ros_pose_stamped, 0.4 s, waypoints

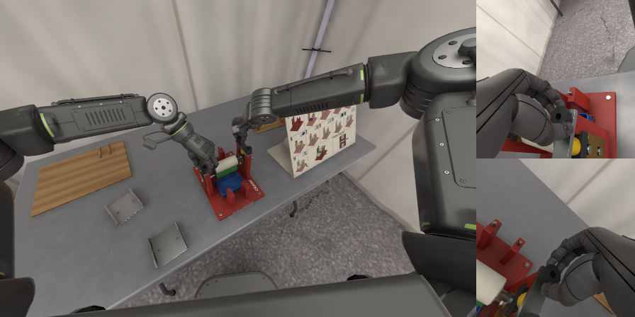R 559 -53 928, -1 0 -100, 92 39 -1, 18, tips 11 24 104, 20 55 104, 5 54 104, -8 34 48, -18 34 43. L 440 68 927, 1 1 -100, 43 90 1, 18, tips 15 -24 104, 20 -54 105, 5 -55 105, -9 -35 48, -18 -34 44. Base. Camera 131 -7 1331, 64 -6 -77, -9 -100 0
right_pose: {position: {x: 0.5594, y: -0.0535, z: 0.9282}, orientation: {x: -0.553, y: -0.833, z: 0.003, w: 0.006}}
right_gripper: {position: 0.0183}
right_thumb: {thumb_x: 0.0108, thumb_y: 0.0239, thumb_z: 0.1038}
right_index: {index_x: 0.0196, index_y: 0.0550, index_z: 0.1045}
right_middle: {middle_x: 0.0053, middle_y: 0.0545, middle_z: 0.1041}
right_ring: {ring_x: -0.0078, ring_y: 0.0344, ring_z: 0.0482}
right_little: {little_x: -0.0177, little_y: 0.0340, little_z: 0.0435}
left_pose: {position: {x: 0.4401, y: 0.0685, z: 0.9269}, orientation: {x: 0.223, y: 0.975, z: 0.007, w: 0.002}}
left_gripper: {position: 0.0182}
left_thumb: {thumb_x: 0.0153, thumb_y: -0.0240, thumb_z: 0.1043}
left_index: {index_x: 0.0202, index_y: -0.0545, index_z: 0.1049}
left_middle: {middle_x: 0.0050, middle_y: -0.0552, middle_z: 0.1047}
left_ring: {ring_x: -0.0085, ring_y: -0.0346, ring_z: 0.0478}
left_little: {little_x: -0.0179, little_y: -0.0339, little_z: 0.0436}
base: {forward: 0.0000, left: 0.0000, turn_left: 0.000}

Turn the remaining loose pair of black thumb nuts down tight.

right_pose: {position: {x: 0.5601, y: -0.0521, z: 0.9295}, orientation: {x: -0.627, y: -0.779, z: 0.000, w: 0.003}}
right_gripper: {position: 0.0228}
right_thumb: {thumb_x: 0.0108, thumb_y: 0.0208, thumb_z: 0.1042}
right_index: {index_x: 0.0201, index_y: 0.0582, index_z: 0.1049}
right_middle: {middle_x: 0.0052, middle_y: 0.0571, middle_z: 0.1049}
right_ring: {ring_x: -0.0078, ring_y: 0.0333, ring_z: 0.0493}
right_little: {little_x: -0.0178, little_y: 0.0340, little_z: 0.0445}
left_pose: {position: {x: 0.4391, y: 0.0666, z: 0.9272}, orientation: {x: 0.353, y: 0.936, z: 0.001, w: -0.001}}
left_gripper: {position: 0.0222}
left_thumb: {thumb_x: 0.0155, thumb_y: -0.0215, thumb_z: 0.1036}
left_index: {index_x: 0.0204, index_y: -0.0569, index_z: 0.1047}
left_middle: {middle_x: 0.0044, middle_y: -0.0580, middle_z: 0.1045}
left_ring: {ring_x: -0.0079, ring_y: -0.0339, ring_z: 0.0483}
left_little: {little_x: -0.0178, little_y: -0.0327, little_z: 0.0438}
